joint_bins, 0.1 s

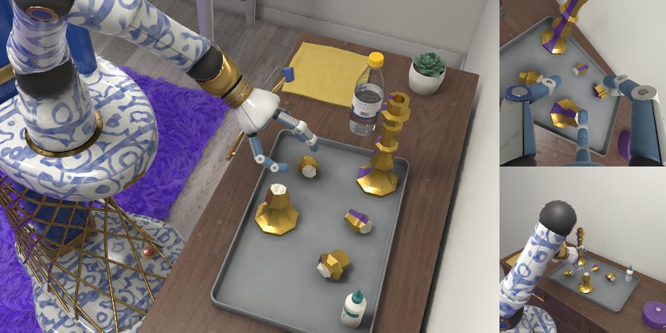R joints 23 29 67 137 53 -43 18, 505 248 970, 72 27 -64, 51 -83 23, 72, tips 0 -44 147, 38 22 147, -38 22 147. Torso joints 521. Base. Camera 939 -371 1835, -42 47 -77, 74 67 0

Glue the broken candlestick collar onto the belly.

117 141 122 133 113 117 130 130 128 128 128 128 128 128 128 128 128 128 128 128 128
